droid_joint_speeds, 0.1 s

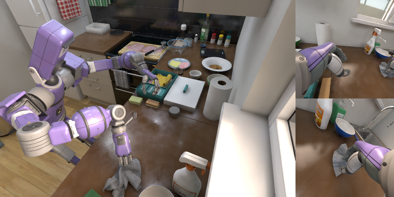R joints 142 31 -114 95 75 -95 120, 584 -191 51, 0 -1 -100, 50 -87 1, 27, tips 15 26 125, 21 68 125, 4 68 125, -13 68 122. L joints 96 56 -43 104 83 -58 54, 589 151 163, 6 -71 -71, -100 0 -9, 35, tips 15 -22 124, 21 -71 125, 4 -72 125, -12 -72 122. Torso joints 370. Base. Camera 815 -534 754, -25 71 -66, 96 29 -5

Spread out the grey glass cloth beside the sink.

[-0.05, -0.01, -0.01, -0.01, 0.01, -0.05, 0.16, 0.72, 0.000, 0.000, 0.000, 0.000, 0.000, 0.000, 0.000, 0.000, 0.000, 0.000, 0.000, 0.000, 0.00, 0.00, 0.00, 0.00, 0.00, 0.00, 0.00, 0.63, 0.000, 0.000, 0.000, 0.000, 0.000, 0.000, 0.000, 0.000, 0.000, 0.000, 0.000, 0.000, 0.000, 0.000, 0.000, 0.00]
